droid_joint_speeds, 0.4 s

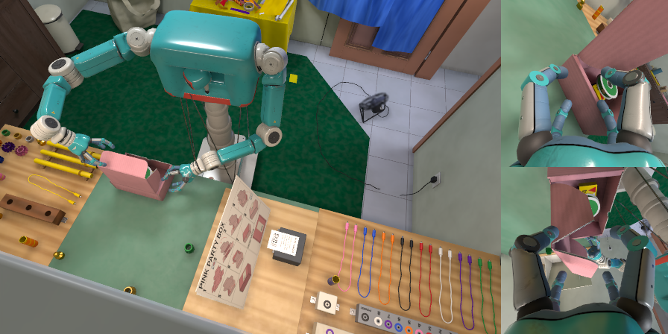R joints 57 67 -45 80 -65 88 77, 493 -322 246, -8 56 -82, -58 65 50, 94, tips 0 -54 123, 54 0 123, 0 54 123, -53 0 124. L joints 31 11 -46 85 -135 29 -17, 490 -88 86, 46 -81 -36, 17 -32 93, 65, tips 0 40 123, 39 0 123, 0 -39 123, -39 0 123. Torso joints 475. Base. Camera 957 350 1253, -46 -8 -88, -19 98 1

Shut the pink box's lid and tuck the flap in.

[0.26, -0.49, -0.18, -1.08, 0.18, 0.59, -0.13, 0.25, 0.000, 0.000, 0.000, 0.000, 0.000, 0.000, 0.000, 0.000, 0.000, 0.000, 0.000, 0.000, 0.00, 0.00, 0.00, 0.00, 0.00, 0.00, 0.00, 0.48, 0.000, 0.000, 0.000, 0.000, 0.000, 0.000, 0.000, 0.000, 0.000, 0.000, 0.000, 0.000, 0.000, 0.000, 0.000, 0.000]
